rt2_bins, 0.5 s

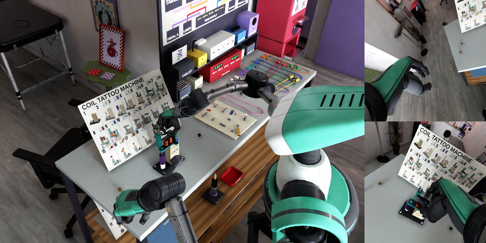R 508 -209 1074, 12 22 -97, 90 -45 1, 1, tips 17 35 106, 19 57 107, 6 44 66, -10 42 58, -21 41 53. L 470 254 1197, 0 0 -100, -98 18 0, 21, tips 15 -29 124, 24 -65 125, 6 -65 126, -10 -40 66, -21 -40 59. Base. Camera 246 713 1950, 16 -75 -65, -98 -21 0

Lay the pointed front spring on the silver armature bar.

0 128 128 124 128 128 128 255 128 128 128 128 128 128 128 128 128 128 128 128 128 128 128 128 128 128 128 128 128 198 128 128 128 128 128 128 128 128 128 128 128 128 128 128 128 128 128 128
